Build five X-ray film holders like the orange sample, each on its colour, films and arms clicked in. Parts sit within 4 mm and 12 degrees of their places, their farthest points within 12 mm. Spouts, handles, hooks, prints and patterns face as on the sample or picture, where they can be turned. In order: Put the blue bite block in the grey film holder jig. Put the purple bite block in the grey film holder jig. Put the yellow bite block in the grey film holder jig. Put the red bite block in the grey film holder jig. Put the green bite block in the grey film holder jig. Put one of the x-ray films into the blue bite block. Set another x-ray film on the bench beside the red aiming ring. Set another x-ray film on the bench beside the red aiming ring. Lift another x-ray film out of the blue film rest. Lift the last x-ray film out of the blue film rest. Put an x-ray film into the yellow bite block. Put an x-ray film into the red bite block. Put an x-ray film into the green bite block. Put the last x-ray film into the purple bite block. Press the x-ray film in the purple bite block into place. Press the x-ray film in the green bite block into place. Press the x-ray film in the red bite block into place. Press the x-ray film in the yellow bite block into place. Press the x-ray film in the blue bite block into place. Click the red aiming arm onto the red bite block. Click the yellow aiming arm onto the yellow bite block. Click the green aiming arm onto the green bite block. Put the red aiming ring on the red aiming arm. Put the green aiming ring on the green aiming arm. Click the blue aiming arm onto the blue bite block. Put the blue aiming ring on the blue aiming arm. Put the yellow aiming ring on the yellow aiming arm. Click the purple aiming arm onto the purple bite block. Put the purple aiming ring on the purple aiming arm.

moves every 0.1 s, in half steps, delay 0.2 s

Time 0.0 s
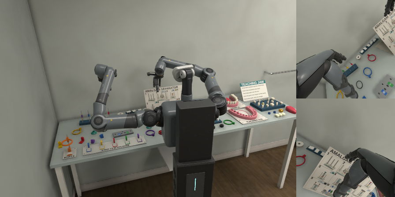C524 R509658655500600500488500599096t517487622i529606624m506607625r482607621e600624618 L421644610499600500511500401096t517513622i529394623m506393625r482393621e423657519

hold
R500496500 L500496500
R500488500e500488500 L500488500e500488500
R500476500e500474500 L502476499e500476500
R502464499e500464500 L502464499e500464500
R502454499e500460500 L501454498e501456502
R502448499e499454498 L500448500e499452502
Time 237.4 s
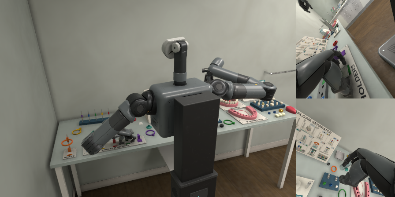C524 R604647625499600501497499600016t517523624i526569625m506544575r487540567e659622530 L451729569497598517407504463027t517484608i527424609m506456575r487460568e425658470

L500498500
hold
hold
Lt501497500i500502500
Lt501495500i500505500
hold
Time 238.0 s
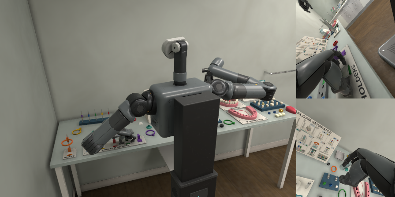C524 R604647625499600501497499600016t517523624i526569625m506544575r487540567e659622530 L451729569497599517407504463027t517484607i527424609m506456575r487460567e425658471

Lt500496500i500505500
Li500505500
Lt500502500i500500501
Lt500500499i500501499m500500499r500500499
Lt501498499i500502499m500500497r500500497
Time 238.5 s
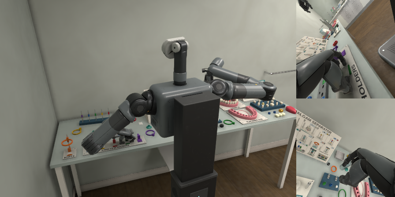C524 R604647625499600500497499600016t517523624i526569625m506544575r487540567e659622530 L451728569497599517407504463019t517479608i526429609m506456575r487460567e425658470

hold
Lt500497500i500504499m500500497r500500497
Lm500500497r500500497
Lt500497500i500505499m500500497r500500497
Lm500500497r500500497
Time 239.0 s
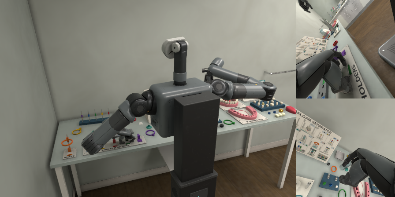C524 R604647625499600500497499600016t517523624i526569625m506544575r487540567e659622530 L451728569497599517407504463019t518478607i526430608m506456572r487460564e425658470

Lm500500497r500500497
L500500500m500500497
L500494500
L500490500m500499498r500499499
L500490500
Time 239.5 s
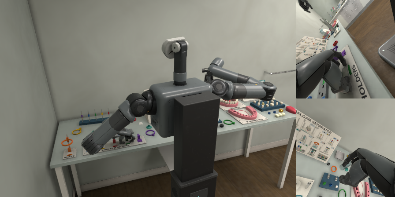C524 R604647625499600500497499600016t517523624i526569625m506544575r487540567e659622530 L451728569497599517407504463018t517479608i526431609m506456567r487459559e425658470

L500490500
hold
hold
L500498500
hold
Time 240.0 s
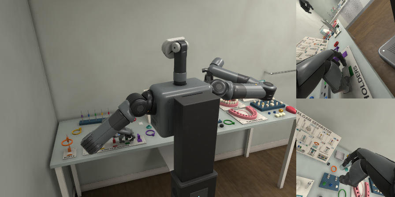C524 R604647625499600500497499600016t517523624i526569625m506544575r487540567e659622530 L451726569497599517407504463019t517479608i526431609m506455565r487459558e425657470

hold
hold
hold
L500504500501494504500
L501506502502488508500
L501506502502492508500
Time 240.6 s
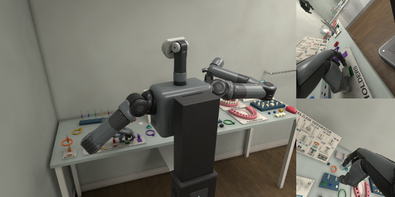C524 R604647625499600500497499600016t517523624i526569625m506544575r487540567e659622530 L451726569497598517408504462019t517479608i526431609m506455565r487459558e425657470

L501508502
L501510502
L499508502
hold
hold
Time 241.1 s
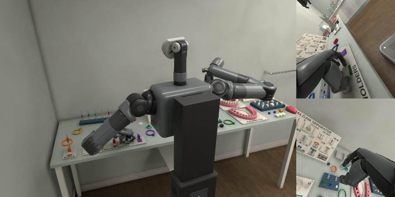C524 R604647625499600500497499600016t517523624i526569625m506544575r487540567e659622530 L451728570492598518409500458019t517478608i526431609m506455565r487459558e425658469

hold
hold
hold
Lt500498499i500502500
Lt499500500i500501500
Lt500501500i500499500
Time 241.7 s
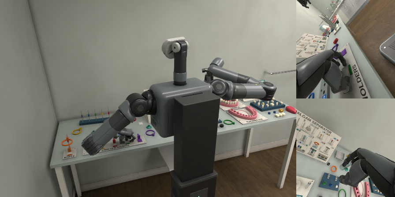C524 R604647625499600500497499600016t517523624i526569625m506544575r487540567e659622530 L451728570492598518409500458019t517478608i526431609m506455565r487459558e426658469

Lt500502500i500498499
Lt500503500i500497500
Lt500504500i500497500
hold
Lt500501500
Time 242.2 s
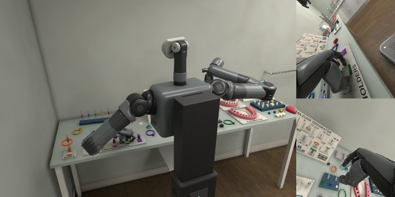C524 R604647625499600500497499600016t517523624i526569625m506544575r487540567e659622530 L451728570492598518409500458021t517480608i526429609m506455565r487459558e426658469

L502498499i500499500
L501494498m500501504r500501504
L501490496m500501507r500501505
L501490498m500501507r500501506
L499492498m500500505r500500504
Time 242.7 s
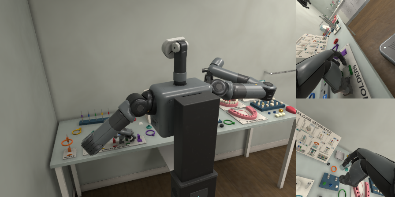C524 R604647625499600500497500600016t517523624i526569625m506544575r487540567e659622530 L451727570492598518409500458025t517482608i526426609m506456567r487459560e425658469

Lm500500503r500500503
L500498500r500500502
hold
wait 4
L500482500t500502500i500497500m500500501
L501466502500498500500
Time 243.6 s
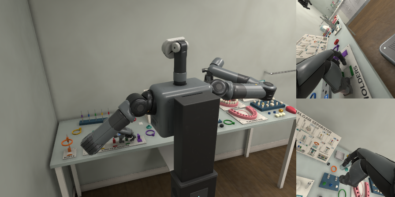C524 R604647625499600500497499600016t517523624i526569625m506544575r487540567e659622530 L451726570492598518409500458024t517482608i526426609m506457574r487460566e425657468

L505468511499492498500
L508478523499484498500
L512484542498472499500
L519490561497462497500
L523496577496452495500
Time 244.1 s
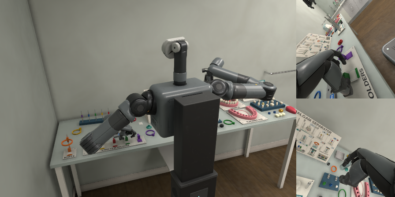C524 R604647625499600501497499600016t517523624i526569625m506544575r487540567e659622530 L452720572492598517412501452028t517484608i527423609m506457575r487460566e424657469

L526500586496446495500e550566555
L527500590496442495500
L529502590496442495500
L529502590498442494500
L527502592498442494500
